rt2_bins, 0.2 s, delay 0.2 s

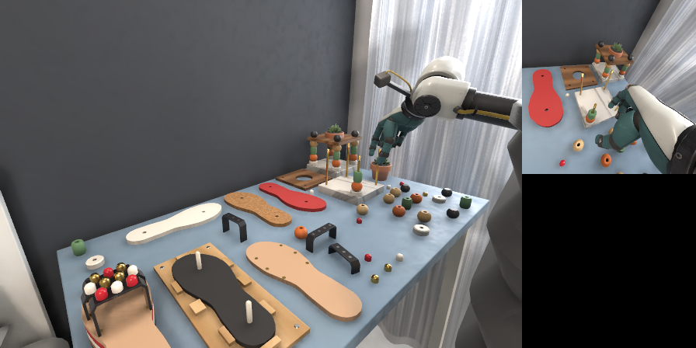R 425 -389 145, 23 20 -95, 64 -77 0, 40, tips 15 9 125, 15 84 125, 6 44 74, -10 40 63, -21 39 59. Base. Camera 133 293 346, 69 -64 -33, -69 -72 -4

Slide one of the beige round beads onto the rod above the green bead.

0 96 125 111 128 128 128 149 128 128 128 128 128 128 128 128 128 128 128 129 128 128 128 128 128 128
